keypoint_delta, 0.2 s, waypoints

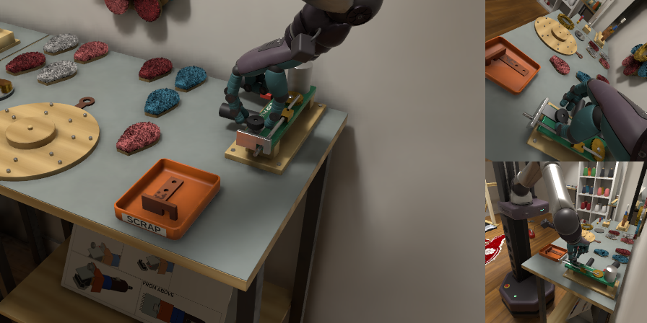R 37 439 701, -1 100 0, -91 -1 41, 30, tips 15 24 125, 24 70 126, 6 69 126, -10 40 66, -21 39 60. Base. Camera 519, 2 60 80, 100 -4 0

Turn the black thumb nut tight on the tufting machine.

R500500500496500501504500498t500501500i500499500m500499500r500500500l500500500 B500500500
